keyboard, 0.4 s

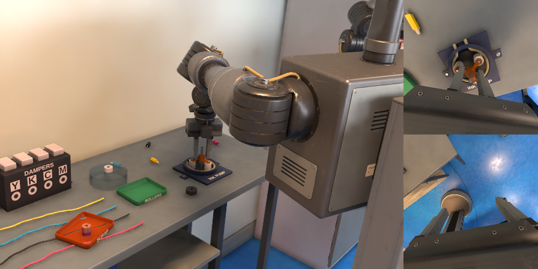R 480 452 1415, 0 100 0, 87 0 50, 110. L 49 643 1398, 0 100 0, 98 0 22, 30. Base. Camera 700, 3 38 93, 100 -8 0

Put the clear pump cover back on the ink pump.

L> a3 r42 s1 z18
